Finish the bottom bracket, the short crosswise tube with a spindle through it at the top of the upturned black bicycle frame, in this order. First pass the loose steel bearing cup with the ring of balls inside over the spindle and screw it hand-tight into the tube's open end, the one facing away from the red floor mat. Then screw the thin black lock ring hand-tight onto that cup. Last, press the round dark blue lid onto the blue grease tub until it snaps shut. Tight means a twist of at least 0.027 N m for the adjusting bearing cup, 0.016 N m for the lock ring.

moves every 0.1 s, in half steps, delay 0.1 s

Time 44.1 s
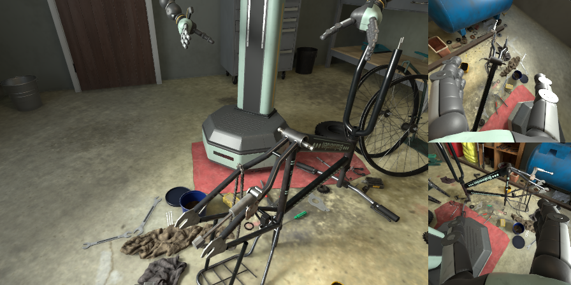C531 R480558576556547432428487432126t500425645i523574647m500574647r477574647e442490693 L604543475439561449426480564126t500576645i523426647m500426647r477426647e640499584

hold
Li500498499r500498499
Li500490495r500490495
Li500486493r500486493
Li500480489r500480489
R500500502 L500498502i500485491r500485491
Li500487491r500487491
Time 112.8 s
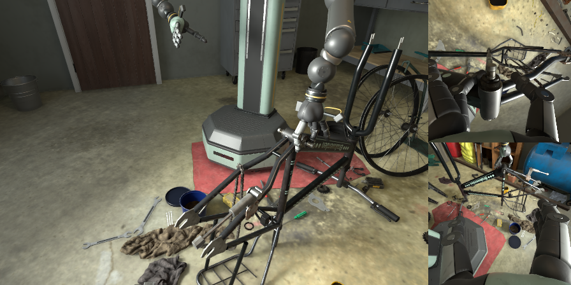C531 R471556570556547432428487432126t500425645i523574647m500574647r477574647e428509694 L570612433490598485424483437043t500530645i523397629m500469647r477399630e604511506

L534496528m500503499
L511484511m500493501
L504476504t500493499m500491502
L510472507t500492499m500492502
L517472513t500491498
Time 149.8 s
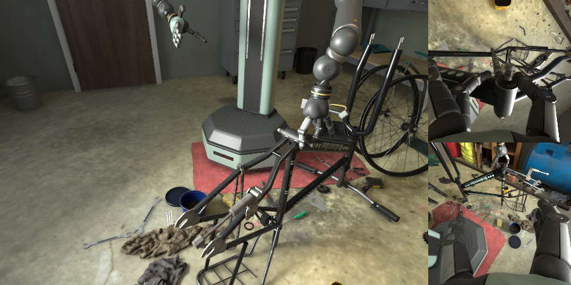C531 R471556570556547432428487432126t500425645i523574647m500574647r477574647e428509694 L575610438490598485424483437044t500536646i523397629m500474646r477399630e614511510

L515470513t500492498
L517476517t500491498
L511488513t500491498
Lt500492499
hold
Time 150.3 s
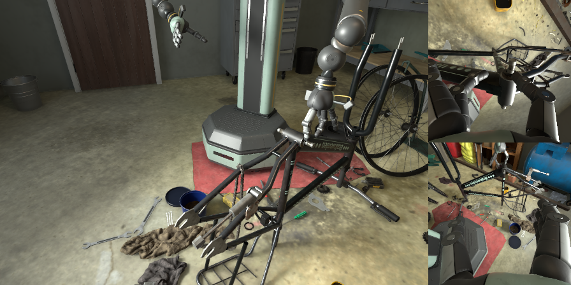C531 R472555570556547432428487432126t500425645i523574647m500574647r477574647e428509694 L578605440490598484424482437042t500531645i523397629m500471647r477399630e620508511

L502502504
L492500496
L458492467
L437488452
L460498470t500501500
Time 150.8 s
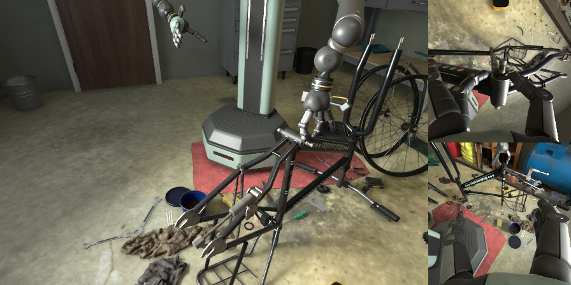C531 R471556570556547432428487432126t500425645i523574647m500574647r477574647e428509694 L570604434490598485424483437039t500526644i523397629m500470647r477399630e610509507

L492514496t500504501
L502522502m500507499
L498528500m500507500
L492528496t500502500m500508500
L488520495
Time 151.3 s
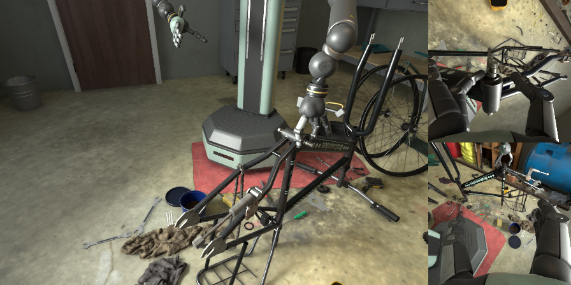C531 R471556570556547432428487432126t500425645i523574647m500574647r477574647e428509694 L570610433491599486424484437046t500530645i523397629m500466647r477399630e605510506

L492508498m500510499
Lm500511498
Lm500511498
Lm500512498
L502500508
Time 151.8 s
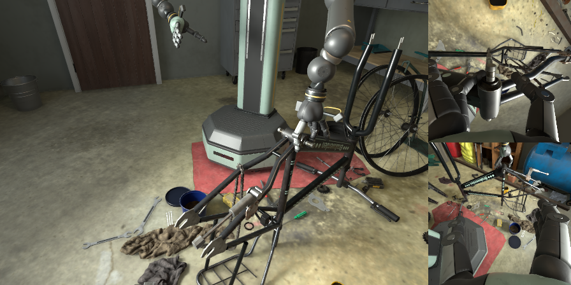C531 R471555570556547432428487432126t500425645i523574647m500574647r477574647e428509694 L569611433491598485424483437045t500530645i523397629m500468647r477399630e604511506

L528508528m500512498
L546508541m500510498
L534496528m500502499
L511482511m500494501
L504476504m500492501
